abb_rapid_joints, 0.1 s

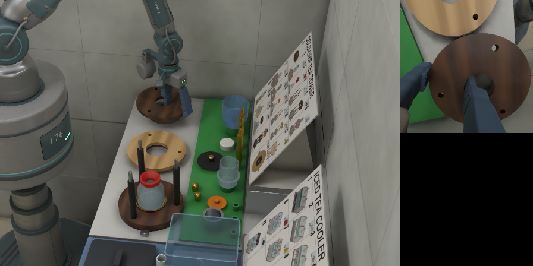R joints -45 48 116 -1 17 -31, 368 336 61, 0 0 -100, -97 23 0, 67. Torso joints 238. Base. Camera 1070 -1076 1213, -30 72 -63, 92 40 2
MoveAbsJ [-44.9,47.6,115.6,-0.8,16.6,-31.3], vmax, fine, tool0;
g_MoveTo 66.9;
Set_torso [238.2];
Set_base [0.0,0.0,0.0];

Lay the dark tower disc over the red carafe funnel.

MoveAbsJ [-40.6,42.2,119.1,-1.0,18.7,-35.5], vmax, fine, tool0;
g_MoveTo 57.2;
Set_base [0.0,0.1,0.0];
